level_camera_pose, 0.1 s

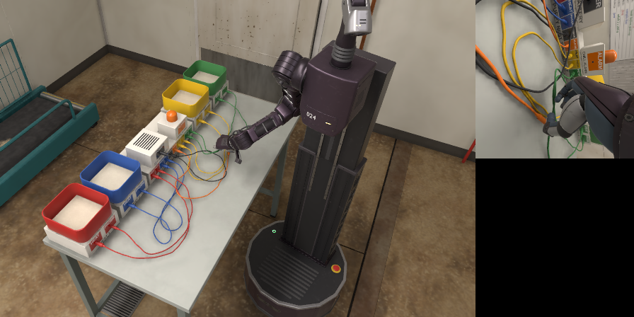R -8 1228 1296, 15 84 51, -96 2 26, 13, tips 14 21 91, 14 57 91, 6 37 62, -8 34 55, -18 33 50. Base. Camera 1262, 3 70 71, 100 -4 0
R498807574515584551404502526013t500500500i500500500m500500500r500500500l500500500 B500500500

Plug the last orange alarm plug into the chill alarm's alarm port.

R499808574516584552405500530014i500501500
